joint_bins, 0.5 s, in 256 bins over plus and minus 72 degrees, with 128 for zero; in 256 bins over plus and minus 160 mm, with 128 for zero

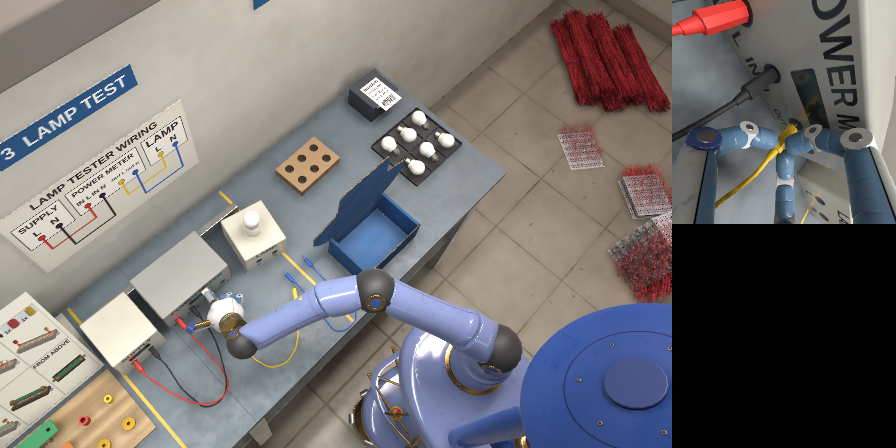R joints -36 64 40 69 -95 64 150, 567 490 41, 74 -1 -67, 48 -70 53, 11, tips 0 -16 132, 8 5 129, -12 8 132. Torso joints 457. Base. Camera 67 539 1437, 33 -29 -90, -54 -84 7

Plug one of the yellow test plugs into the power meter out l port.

126 123 121 145 110 125 150 39 128 127 128 128 128 128 127 128 128 128 128 128 128
